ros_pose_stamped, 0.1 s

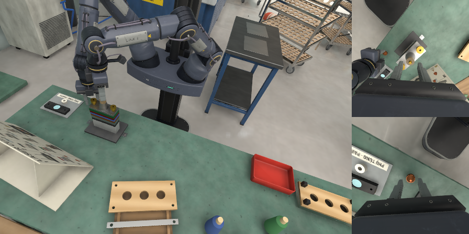R 432 -263 842, 0 0 -100, -54 84 0, 40. L 524 -132 1020, 0 0 -100, 77 64 0, 39. Base. Camera 1032 253 1576, -68 -10 -73, -30 94 16
right_pose: {position: {x: 0.4325, y: -0.2626, z: 0.8425}, orientation: {x: -0.283, y: 0.959, z: -0.001, w: 0.001}}
right_gripper: {position: 0.0396}
left_pose: {position: {x: 0.5242, y: -0.1317, z: 1.0203}, orientation: {x: -0.425, y: -0.905, z: 0.002, w: 0.001}}
left_gripper: {position: 0.0386}
base: {forward: 0.0000, left: 0.0000, turn_left: 0.000}

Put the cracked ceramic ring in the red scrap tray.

right_pose: {position: {x: 0.4297, y: -0.2688, z: 0.8716}, orientation: {x: -0.084, y: 0.996, z: 0.001, w: -0.002}}
left_pose: {position: {x: 0.5244, y: -0.1309, z: 0.9974}, orientation: {x: -0.425, y: -0.905, z: 0.002, w: 0.001}}
base: {forward: -0.0001, left: 0.0000, turn_left: 0.000}
